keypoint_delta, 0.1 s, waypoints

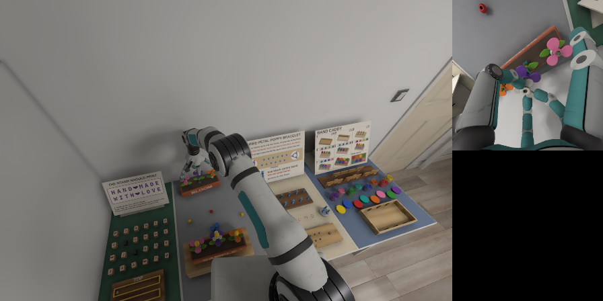R -162 838 645, 0 100 0, -36 0 93, 22, tips 0 -20 132, 98 -32 140, 11 15 133, -12 15 133, -98 -32 140. Base. Camera 1009, 0 73 69, 100 0 0

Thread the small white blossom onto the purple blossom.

R500508500495501513505501487t500503498i500500501m497498498r504498499l501500500 B501500500
